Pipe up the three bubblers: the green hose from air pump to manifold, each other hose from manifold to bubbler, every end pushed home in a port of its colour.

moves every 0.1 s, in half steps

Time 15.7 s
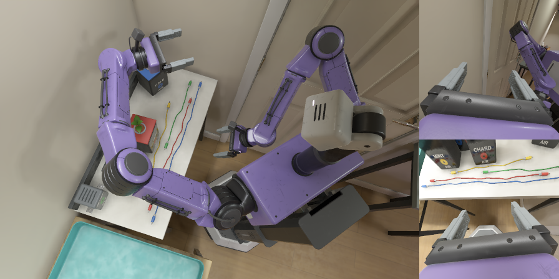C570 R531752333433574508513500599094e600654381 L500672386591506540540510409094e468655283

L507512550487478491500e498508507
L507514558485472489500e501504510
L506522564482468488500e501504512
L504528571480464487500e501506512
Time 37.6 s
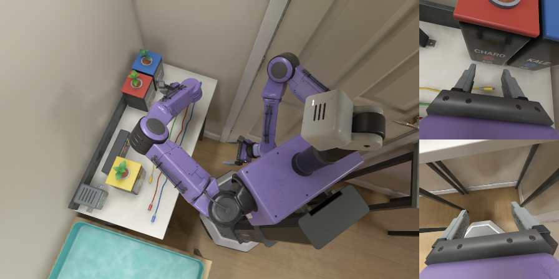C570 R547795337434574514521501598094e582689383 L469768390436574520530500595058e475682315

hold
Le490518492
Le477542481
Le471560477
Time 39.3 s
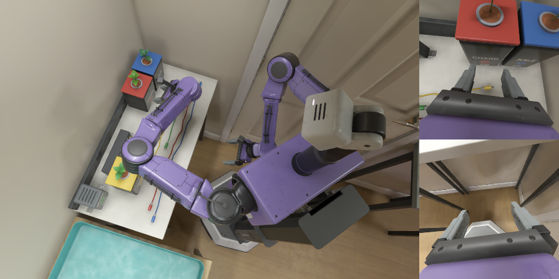C570 R547795337434574514521501598094e582689383 L469758391440574530544500590058e464695303

L504400507500544500500
L504398507500544500500
L503400505500544500500
L505402503500544500500
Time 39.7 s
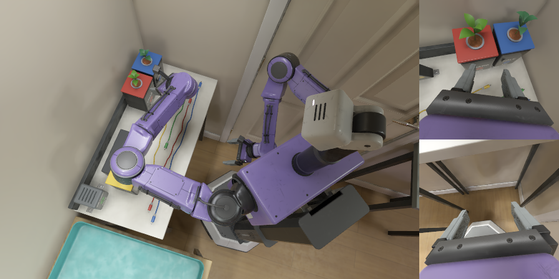C570 R547795337434574514521501598094e582689383 L470740392450574544567500575058e460688293

L503408497500544500500
L498418484500546500500
L493434467500546500500
L485454442500544500500
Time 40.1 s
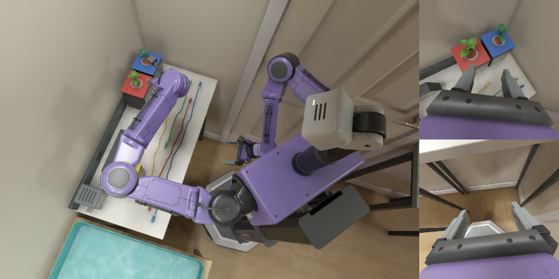C570 R547795337434574514521501598094e582689383 L470726389464574556585500553058e457685281

L479474419500544500500
L474486401500544500500
L472496392499544498500
L471500388499544498500
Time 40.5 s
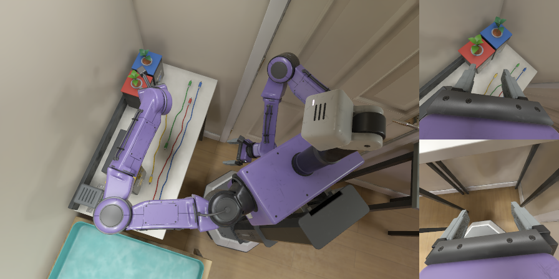C570 R547795336434574514521501598094e582689383 L466722374481574564596500529058e456688257

L470502386499544498500
L470502386500544500500
L470502386500546500500
L470502384499546498500
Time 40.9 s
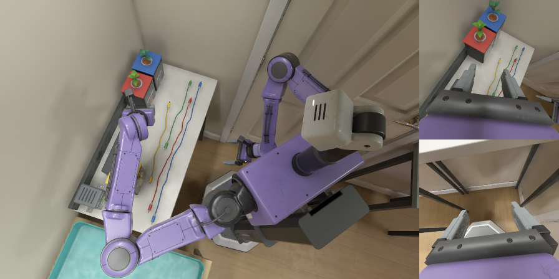C570 R547795336434574514521501598094e582689383 L460722353498574567600501502058e463693234

L470502384499544498500
L470502384498542499500
L467502382498536499500e553512433
L464502379498524499500
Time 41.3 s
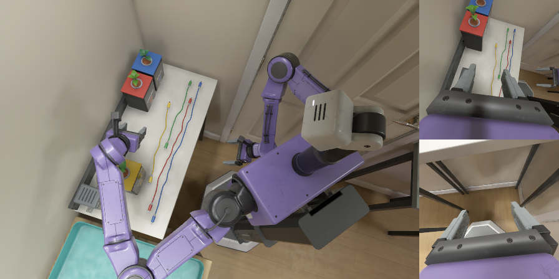C570 R547795336434574514521501598094e582689383 L455722333515574565597501476058e472698219

L461502376
L461500376
L461502374
L461502374
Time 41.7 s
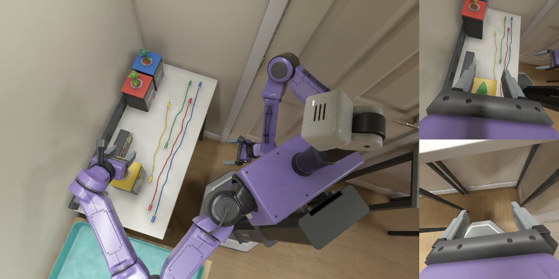C570 R547795336434574514521501598094e582689383 L448722311519574565596501472058e484700208

L459502374
L459502374e552494468
L459502374e545484474
L459506374
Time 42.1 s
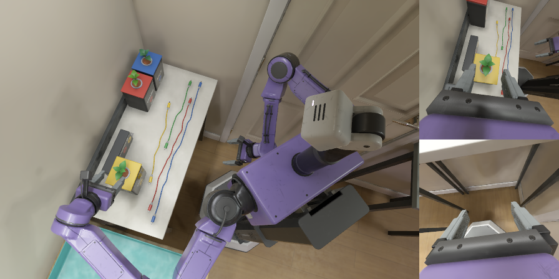C570 R547795336434574514521501598094e583689383 L441722289519574565596500472058e494700202

L461516382
L470550409
L480584441
L495612481
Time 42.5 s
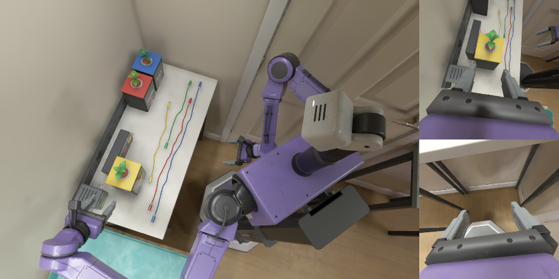C570 R547795336434574514521501598094e582689383 L435729272519574564596500472058e499699199

L502622508
L509626525e501522502
L511626528
L512622530500500500500
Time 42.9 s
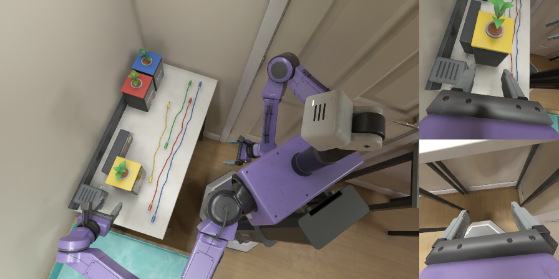C570 R547795337434574514521501598094e582689383 L436751275519574564596500471058e499704200

L511614528
L510596529
L510580529
L510564529
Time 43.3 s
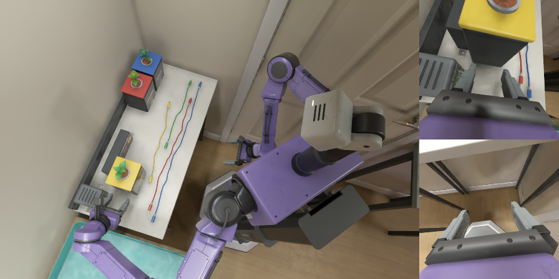C570 R547795336434574514521501598094e582689383 L438769280520574564596499471058e497709202

L508550525
L506530515
hold
hold
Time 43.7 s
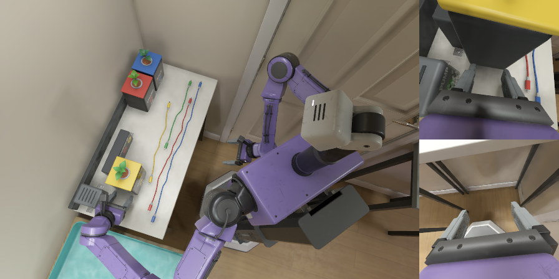C570 R547795337434574514521501598094e582689383 L439776284520574564596500471058e495711203

L500500500
hold
L501500502
L503500510
L505500519
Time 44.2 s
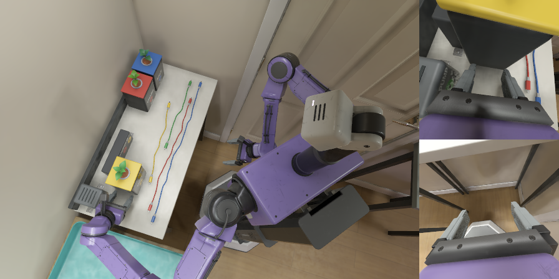C570 R547795336434574514521501598094e582689383 L439776284519574564596500472058e495711203

L507500527
L508500529
L511498534500498500500
L515498544
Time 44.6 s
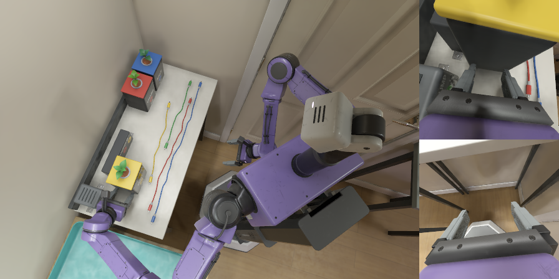C570 R547795336434574514521500598094e582689383 L440776287519574564596500472058e494711204

L517498551
R503500505500502500500 L518498555
L516498556
L516498554
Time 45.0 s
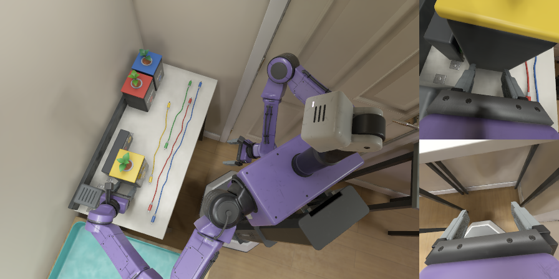C570 R547795336434574515522500598094e582689382 L442776294518575564596500473058e492712205

L517498551
L517498551e480496511
L518498553
L518500553
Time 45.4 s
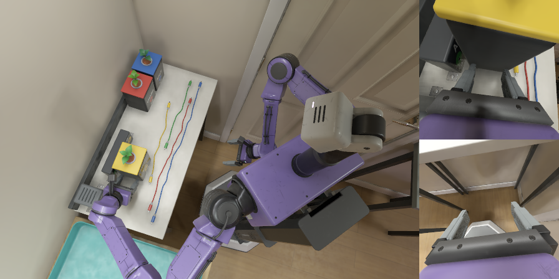C570 R547794336434574515522500598094e582689382 L444776301518575564596500473058e489711207

L516500554
L518500553
L518498553
L519498555
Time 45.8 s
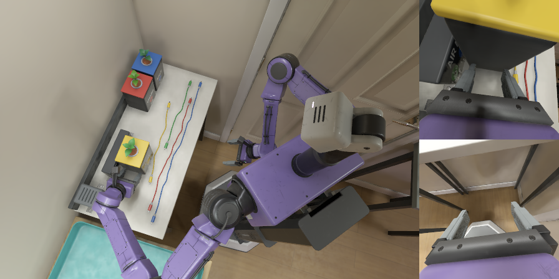C570 R547794336434574515522500598094e582689382 L446776308518575564596500473058e485711210

L516498554
L516498552
L518498551
L518498551
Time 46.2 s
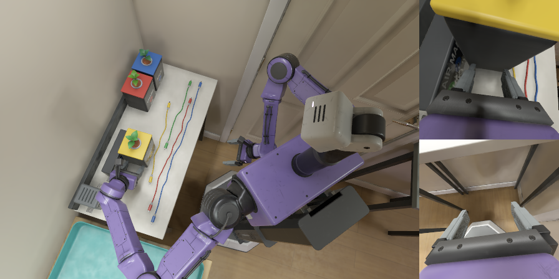C570 R547795336434574515522500598094e582689382 L448776315519575564596500473058e481710213

L518498551
L518498553
L516496554
L516498554
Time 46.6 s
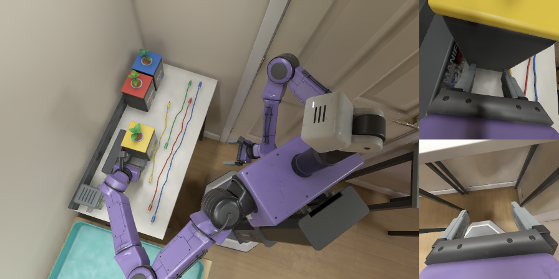C570 R547794336434574515522500598094e582689382 L450776323518575564596500473058e476709217

L516498552
L517498551
L517498549
L518498551
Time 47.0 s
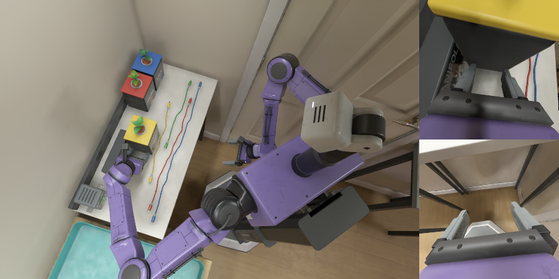C570 R547794336434574515522500598094e582689382 L452776330518575564596499473058e471706222

L516496552
L515498550
L515498550
L516498552
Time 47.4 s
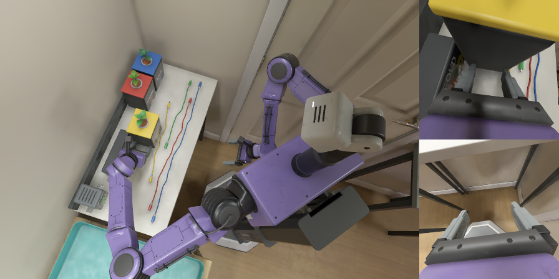C570 R547794336434574515522500598094e582689382 L454776337518574564596500473058e466702228

L515498550
L515498548
L513496542
L503504503
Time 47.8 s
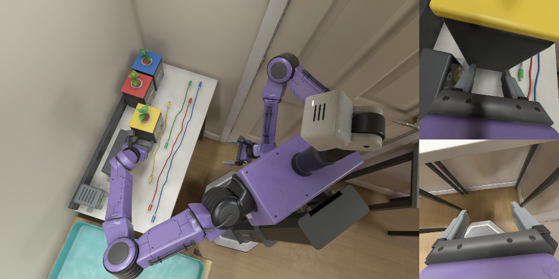C570 R547795337434574515522500598094e582689382 L455776342518575564596500473058e463699233

hold
hold
hold
L500500500
